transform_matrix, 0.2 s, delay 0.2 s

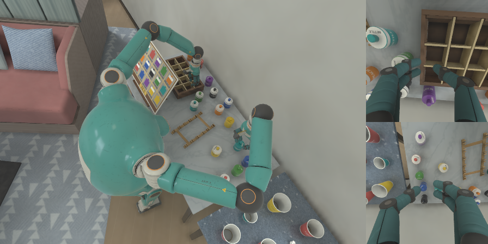R 440 -264 1109, -1 -1 -100, 0 100 -1, 25, tips 0 -21 145, 12 20 147, -12 20 147. L 538 305 889, -2 -5 -100, 1 100 -5, 23, tips 0 21 145, 12 -20 146, -12 -20 146. Base. Camera -72 -479 1970, 32 42 -85, 87 -48 9
right matrix: -1.000 0.000 -0.007 0.440 0.000 1.000 -0.012 -0.264 0.007 -0.012 -1.000 1.109; gripper: 0.025; thumb: 0.000 -0.021 0.145; index: 0.012 0.020 0.147; middle: -0.012 0.020 0.147
left matrix: -1.000 0.008 -0.024 0.538 0.009 0.999 -0.047 0.305 0.024 -0.047 -0.999 0.889; gripper: 0.023; thumb: 0.000 0.021 0.145; index: 0.012 -0.020 0.146; middle: -0.012 -0.020 0.146
base: 0.000 0.000 0.000

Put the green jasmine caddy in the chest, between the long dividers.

right matrix: -1.000 0.000 -0.007 0.440 0.000 1.000 -0.011 -0.264 0.007 -0.011 -1.000 1.109; thumb: 0.000 -0.022 0.145; index: 0.012 0.021 0.147; middle: -0.012 0.021 0.147
left matrix: -1.000 0.007 -0.003 0.559 0.007 1.000 -0.001 0.232 0.003 -0.001 -1.000 0.892; gripper: 0.024; middle: -0.012 -0.021 0.146
